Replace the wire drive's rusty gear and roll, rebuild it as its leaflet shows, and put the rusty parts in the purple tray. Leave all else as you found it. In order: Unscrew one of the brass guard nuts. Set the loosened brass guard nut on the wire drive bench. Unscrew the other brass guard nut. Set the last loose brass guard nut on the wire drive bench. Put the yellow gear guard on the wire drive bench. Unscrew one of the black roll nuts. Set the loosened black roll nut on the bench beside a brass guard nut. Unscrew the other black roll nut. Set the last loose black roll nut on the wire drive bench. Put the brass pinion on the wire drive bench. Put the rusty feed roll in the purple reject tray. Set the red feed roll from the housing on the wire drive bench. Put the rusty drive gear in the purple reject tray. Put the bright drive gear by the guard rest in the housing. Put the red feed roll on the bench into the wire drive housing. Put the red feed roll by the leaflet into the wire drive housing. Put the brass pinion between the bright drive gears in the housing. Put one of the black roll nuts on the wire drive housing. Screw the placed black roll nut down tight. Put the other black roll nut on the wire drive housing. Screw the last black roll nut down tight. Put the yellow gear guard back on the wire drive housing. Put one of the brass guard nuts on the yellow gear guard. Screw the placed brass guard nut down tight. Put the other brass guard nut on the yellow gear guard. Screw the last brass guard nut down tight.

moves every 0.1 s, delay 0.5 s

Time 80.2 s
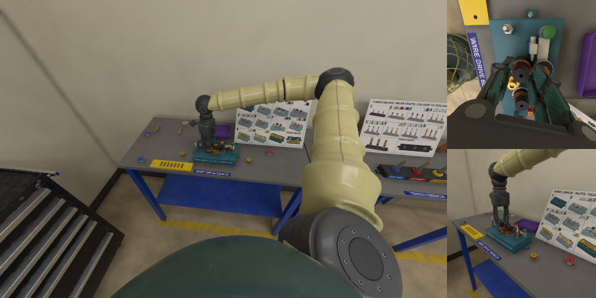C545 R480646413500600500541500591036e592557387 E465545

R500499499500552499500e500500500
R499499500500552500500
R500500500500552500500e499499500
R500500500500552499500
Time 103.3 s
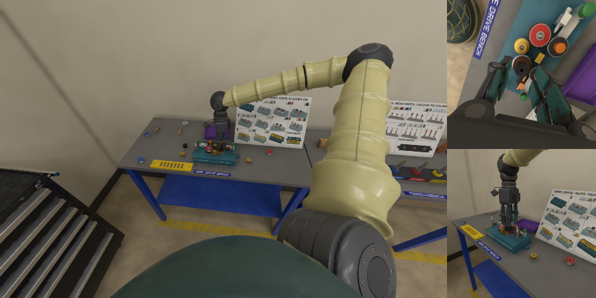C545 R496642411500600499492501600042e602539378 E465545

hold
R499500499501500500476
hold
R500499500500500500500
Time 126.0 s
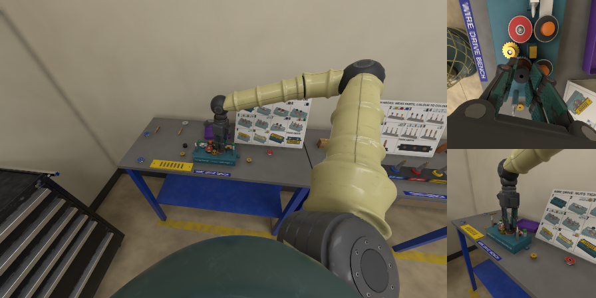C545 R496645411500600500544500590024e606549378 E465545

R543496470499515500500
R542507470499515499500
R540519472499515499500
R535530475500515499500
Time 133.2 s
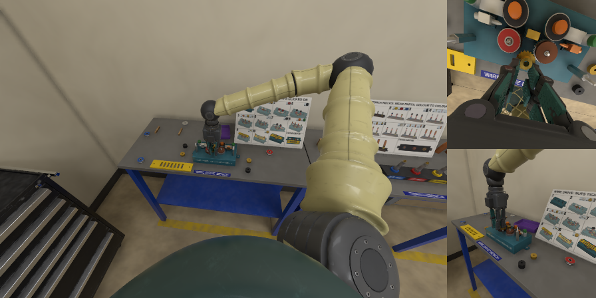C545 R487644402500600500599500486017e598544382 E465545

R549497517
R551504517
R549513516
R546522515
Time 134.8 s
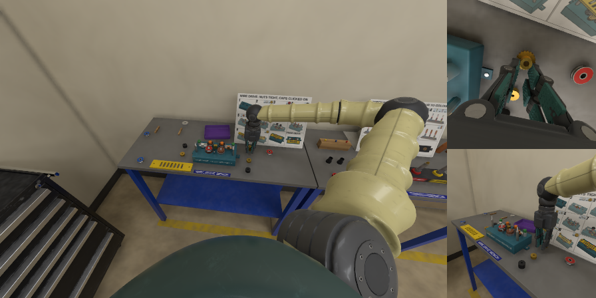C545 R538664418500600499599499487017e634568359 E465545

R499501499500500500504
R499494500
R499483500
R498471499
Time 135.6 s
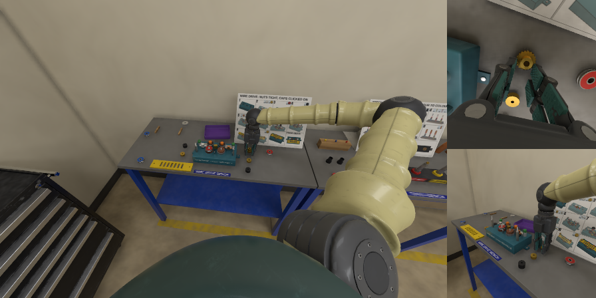C545 R538664418500600500599500487021e635569358 E465545

R463462489
R457472486e474472521
R452482485e468472524
R450493484
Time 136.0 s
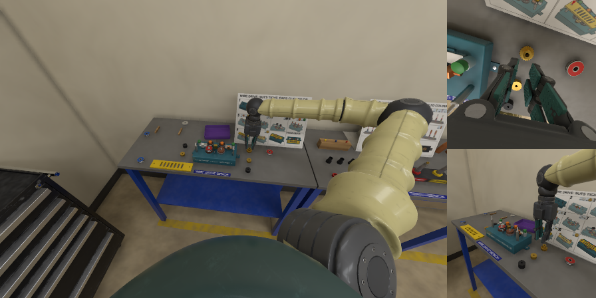C545 R535647417500600500599500486021e636567357 E465545

R451505485
R457516487
R468523491
R480524494e480501513
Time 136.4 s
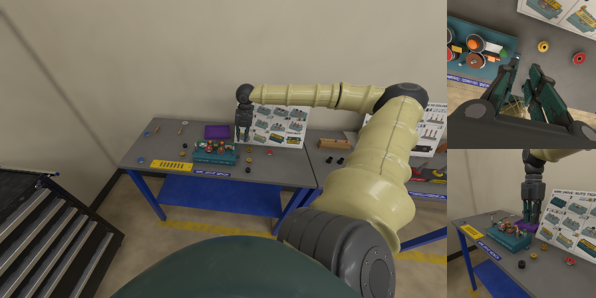C545 R519633413501600500599499486021e625555366 E465545

R490519497
R497513499
hold
R500501499500500501500
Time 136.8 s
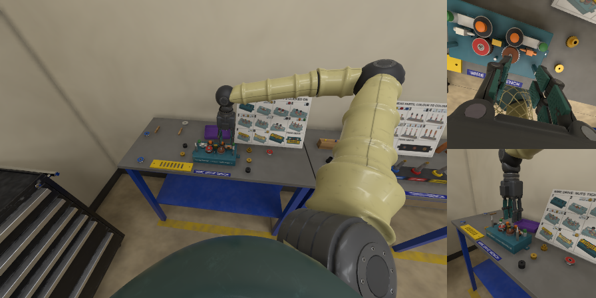C545 R500636407501600500599499487043e608546376 E465545

hold
hold
R501505500
R501511500
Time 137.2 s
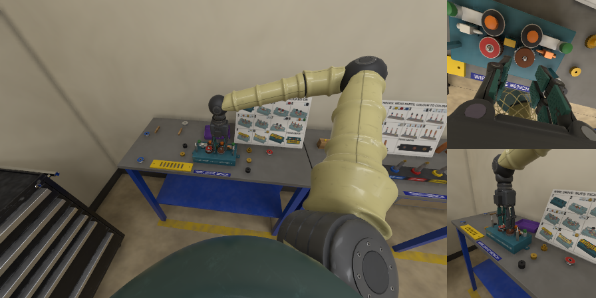C545 R495644406501600500599499486043e605547379 E465545

R500515500
R500516500
R500514500
R499512499
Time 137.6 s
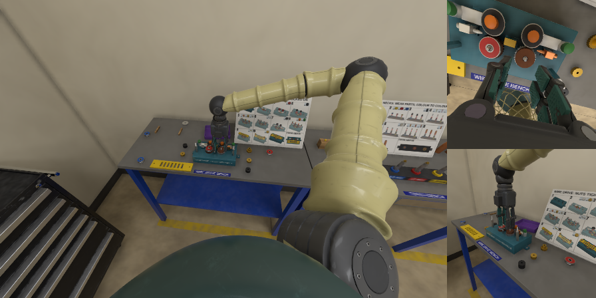C545 R495644406500600500599500486043e605548378 E465545

R499507499
hold
hold
R500499499500501500486
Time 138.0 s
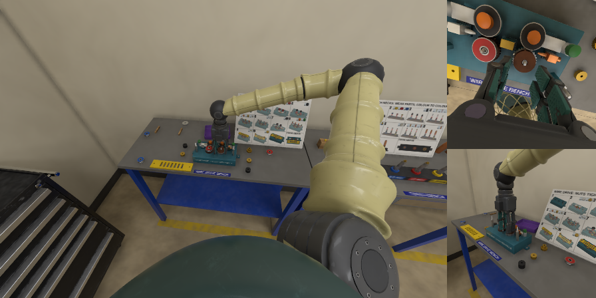C545 R496651406500600500599500486043e604549380 E465545

hold
R500500500500500500500
hold
hold
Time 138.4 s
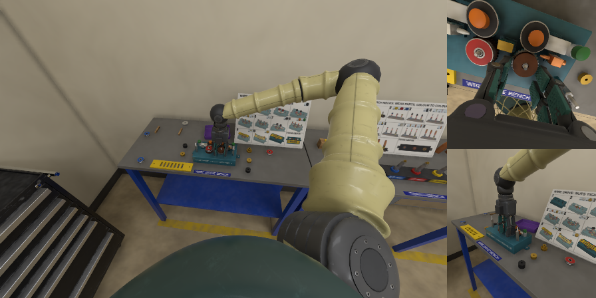C545 R496653406500600500599500486043e603549380 E465545

hold
R500493500
R500486500
R500482499e504499497
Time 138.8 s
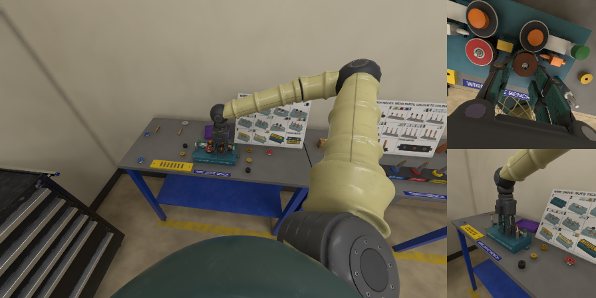C545 R496653406500600500599500486038e603549380 E465545

R500482500
R499484503
R499484509500499500500
R500487521500498500500
R501490534500498500500
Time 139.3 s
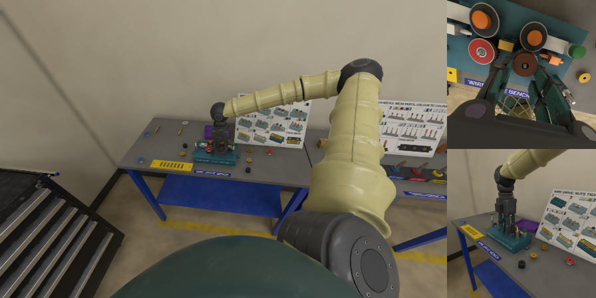C545 R496650406500600500599500486038e605548379 E465545

R501495543500497500500
R501499547500497500500e486502508
R501502548501497499500
R502505549501497500500
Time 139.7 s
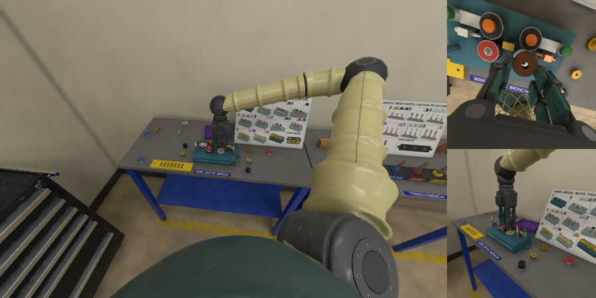C545 R496643409500600500599500487038e605547378 E465545

R501508548501497500500
R502511547502497500500e479506511
R501515546502497500500e479510511
R501519542501497500500
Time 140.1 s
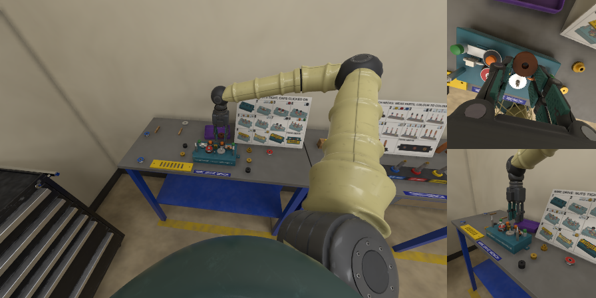C545 R497641428500600498600500491038e599546382 E465545

R501522532501498500500
R500522522501498500500
R500518512
R500513504501499500500
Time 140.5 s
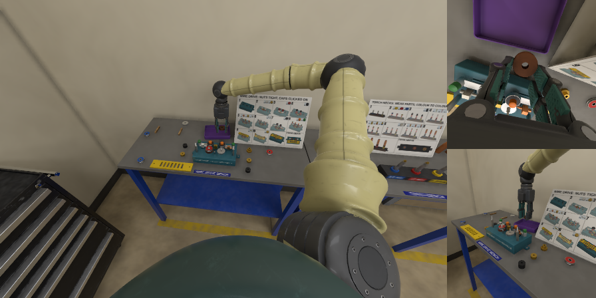C545 R498645449500600499600500496038e590549386 E465545

R500507500
hold
hold
hold
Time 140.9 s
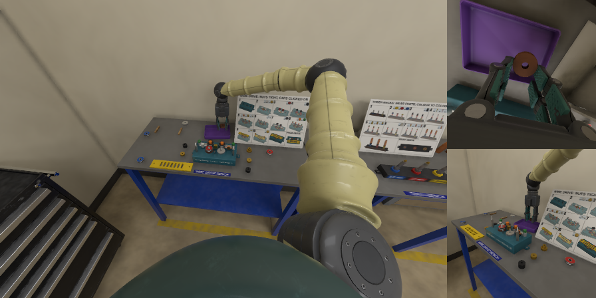C545 R499655462500600499600500499038e582553390 E465545

hold
hold
R499498499
hold
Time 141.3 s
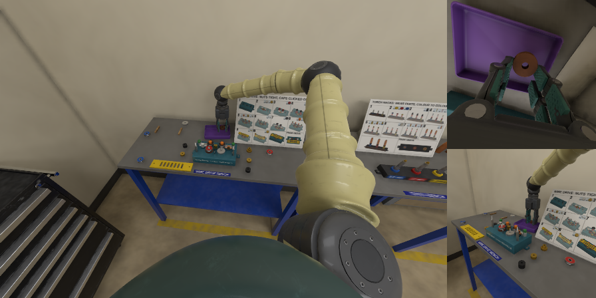C545 R499658463500600499600500500038e582553390 E465545

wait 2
R499505501501497500500
R498512503501494500500
R499517502
R499518500e498510502
R500516499500500501500
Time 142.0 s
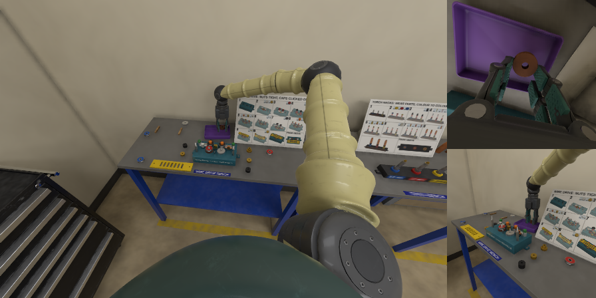C545 R498657463500600499600500500038e582553390 E465545

R500510499
R500504499
hold
hold
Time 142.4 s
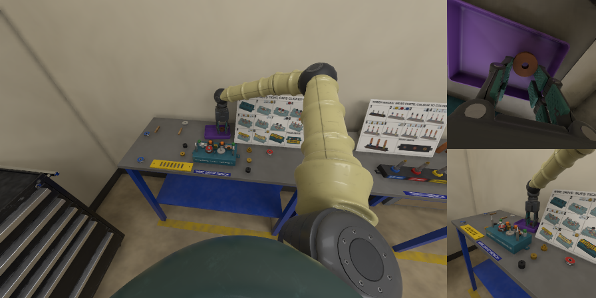C545 R498664464501600500600499505038e580556391 E465545

R499502499500500500515
R499502499500500500505
hold
hold
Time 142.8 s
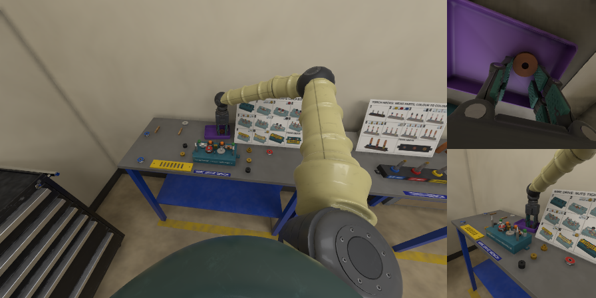C545 R498667464500600500600500505038e579558392 E465545

R500494500
R500485500
R499475499
R499470497
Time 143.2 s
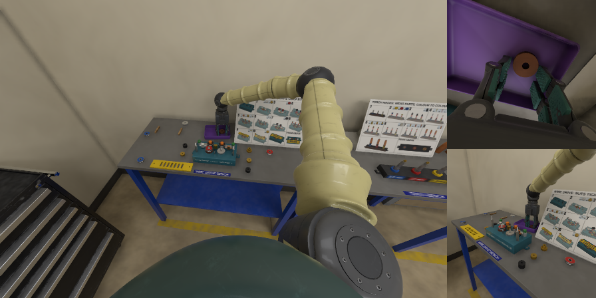C545 R498667463500600500600500505043e579558392 E465545

R496467491500502500500e509487495
R493468480500503499500e512488494
R490471469500504499500
R487476461499504500500
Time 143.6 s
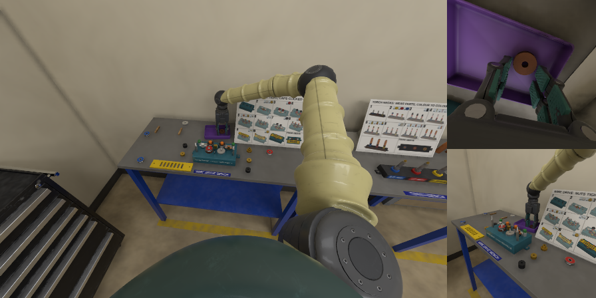C545 R498662463500600500600500505043e580555391 E465545

R485482456499504500500
R484486454499504500500
R484489453499504499500e507492495
R484492452499504499500e503494497
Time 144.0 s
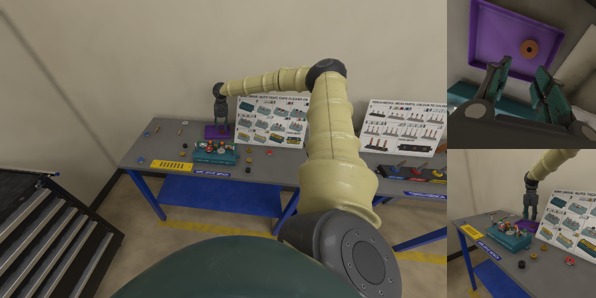C545 R495649456500600501600500501043e586550388 E465545

R484495452499504500500e501495498
R484497453500504500500e499494499
R485500457500504500500
R487502463499503500500
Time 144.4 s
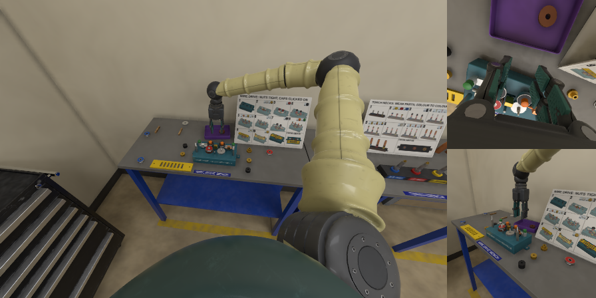C545 R489642437500600500600500495043e590545386 E465545

R490505472499503500500
R494507483
R497506491
R499503496
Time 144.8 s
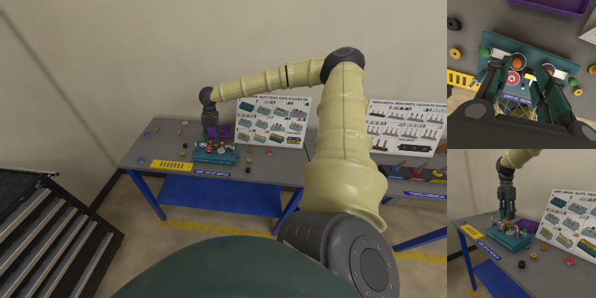C545 R482641417500600501599500489043e590542385 E465545

hold
hold
R499505499
R499511499
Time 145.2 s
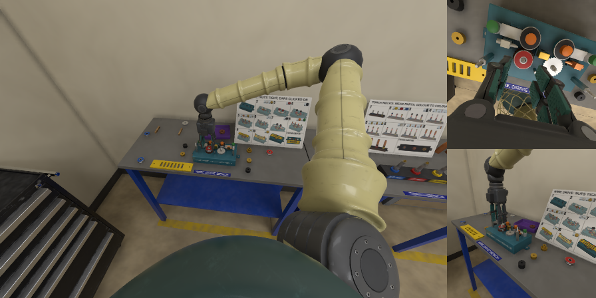C545 R479643409500600500599500486043e588541385 E465545

R500515500e498508503
R500516500e498509503
R500516499
R499512499
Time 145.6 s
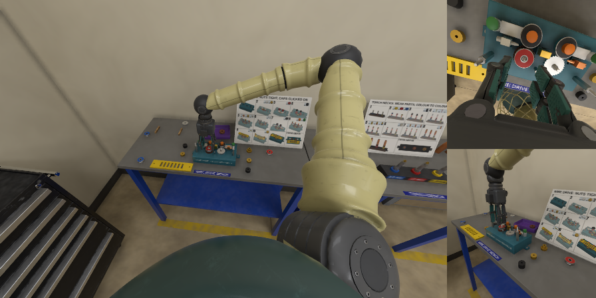C545 R479644408500600500599500486043e587541386 E465545

R499506499
R500502500
hold
R500500499500500500486
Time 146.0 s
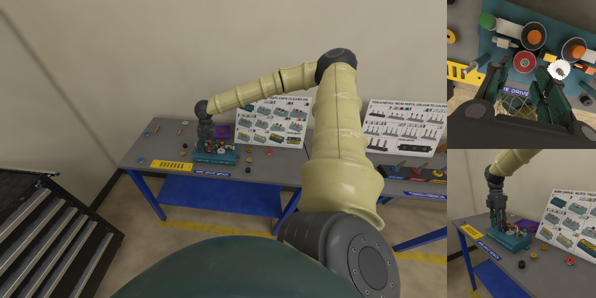C545 R479651408500600500599500486043e586544387 E465545

hold
hold
hold
hold
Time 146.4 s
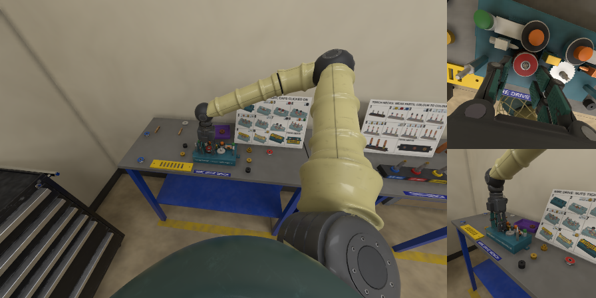C545 R479653408500600500599500486043e585544387 E465545

hold
R500491500
R500482500
R499478500
R498476500e504495497
R496472504
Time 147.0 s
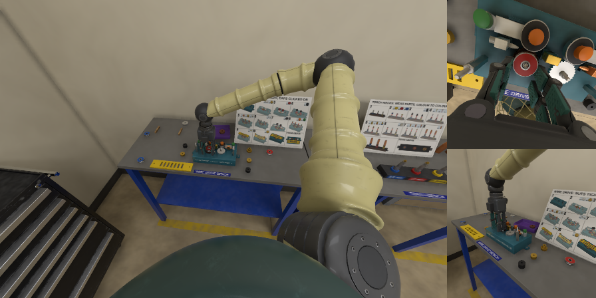C545 R479653408500600500599500486038e585544387 E465545

R492469510
R483474519
R474482527e473492507
R468493534e465498511
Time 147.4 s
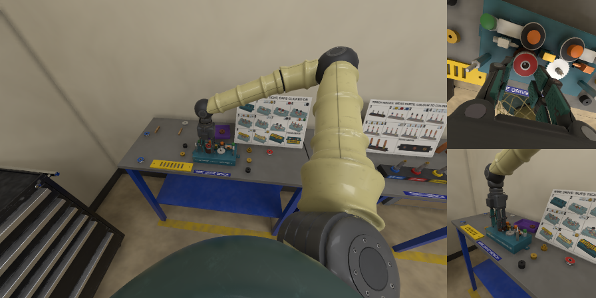C545 R479646408500600500599500486038e587542386 E465545

R467503538e460502512
R467510538e458506512
R468516537e457511512
R469522536e458514511
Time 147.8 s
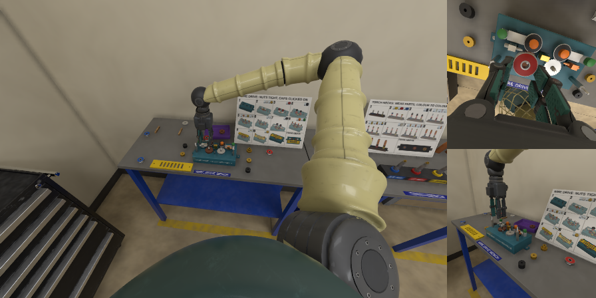C545 R473635415500600500599500486038e581537387 E465545

R470527534e459518510
R473532530e461522509
R477536526e465523507
R484539519e472525506
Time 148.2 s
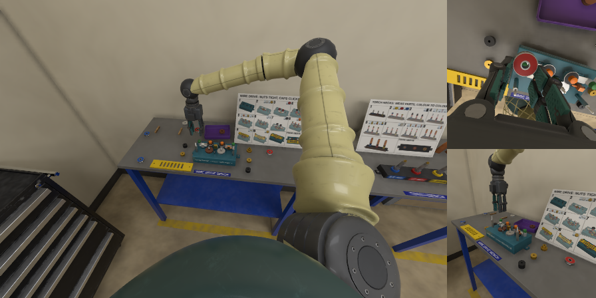C545 R460636431501600499599499486038e563540392 E465545

R490538511
R496533505
R499526501
R501518499
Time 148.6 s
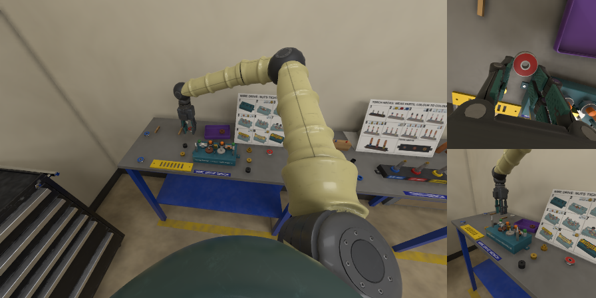C545 R448649445501600499599499486038e545549396 E465545

R501512498
R500505499
hold
R500503499499500500500
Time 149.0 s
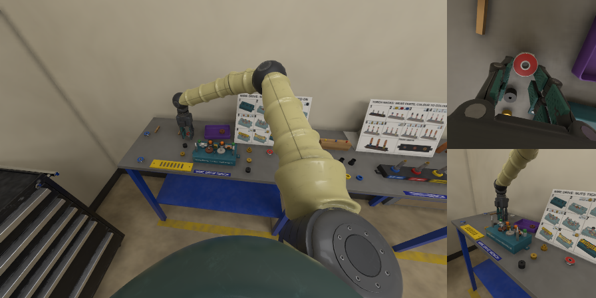C545 R444664450500600500599500486038e539557397 E465545

hold
hold
R500503499499500500514
R500503499499500500505
